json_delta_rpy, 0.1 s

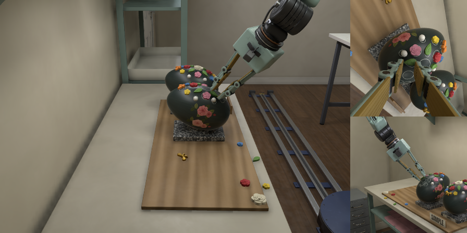R 846 227 1065, 49 -37 -79, 61 -49 62, 28. Base. Camera 965 1257 1446, 4 -90 -43, -100 -4 -1

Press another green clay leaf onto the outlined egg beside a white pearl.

{"arm": {"position": {"x": 0.0, "y": -0.2, "z": -1.0}}}
